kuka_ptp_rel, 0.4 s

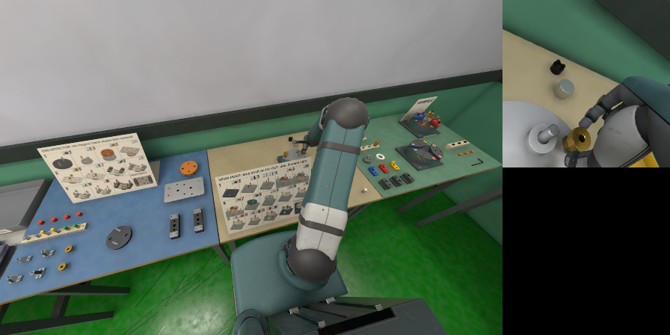R joints 28 46 98 -1 0, 613 -283 95, 0 0 -100, 88 -48 0, 18, tips 13 25 124, 17 71 126, 7 44 70. Torso joints 694. Base. Camera 13 158 818, 59 -12 -80, -20 -98 0

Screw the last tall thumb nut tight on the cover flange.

GRIP(0.0)
SET_thumb({thumb_x -4.4, thumb_y 14.2, thumb_z -0.2})
SET_index({index_x 6.3, index_y -14.1, index_z -1.8})
